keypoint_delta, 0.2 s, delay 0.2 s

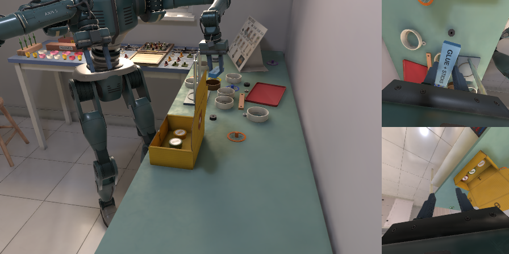R -307 358 996, 25 90 -36, 82 0 57, 50. L 104 451 1224, 14 99 4, -93 11 36, 34. Base. Camera 1415, 0 51 86, 100 0 0

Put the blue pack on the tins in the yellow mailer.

R500500500 L423491434496499494490502501 B500500500
